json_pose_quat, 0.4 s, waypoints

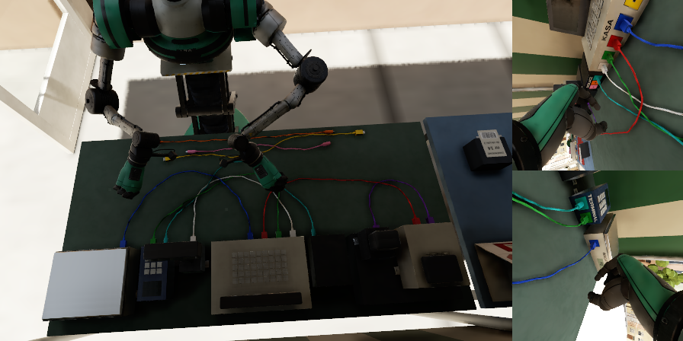R 528 -246 120, -2 -64 -76, 100 -3 -1, 14, tips 16 26 124, 15 67 125, 6 43 74, -10 40 66, -21 39 60. L 540 287 118, -12 63 -77, -98 -20 0, 14, tips 15 -26 124, 15 -68 125, 7 -44 74, -10 -40 66, -21 -40 59. Base. Camera 889 195 1099, -37 1 -93, 7 100 -2
{"right": {"position": [0.528, -0.246, 0.120], "rotation": [0.237, 0.672, 0.657, -0.248], "gripper": 0.014, "thumb": [0.016, 0.026, 0.124], "index": [0.015, 0.067, 0.125], "middle": [0.006, 0.043, 0.074], "ring": [-0.010, 0.040, 0.066], "little": [-0.021, 0.039, 0.060]}, "left": {"position": [0.540, 0.287, 0.118], "rotation": [0.217, -0.729, 0.595, 0.262], "gripper": 0.014, "thumb": [0.015, -0.026, 0.124], "index": [0.015, -0.068, 0.125], "middle": [0.007, -0.044, 0.074], "ring": [-0.010, -0.040, 0.066], "little": [-0.021, -0.040, 0.059]}, "base": [0.000, 0.000, 0.000]}

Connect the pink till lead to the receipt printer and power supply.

{"right": {"rotation": [0.238, 0.672, 0.656, -0.248], "thumb": [0.015, 0.026, 0.124], "index": [0.015, 0.068, 0.126], "little": [-0.022, 0.039, 0.059]}, "left": {"position": [0.539, 0.287, 0.118], "rotation": [0.216, -0.730, 0.594, 0.261], "thumb": [0.016, -0.026, 0.124], "middle": [0.007, -0.043, 0.074], "little": [-0.022, -0.040, 0.059]}, "base": [-0.057, 0.061, 0.000]}
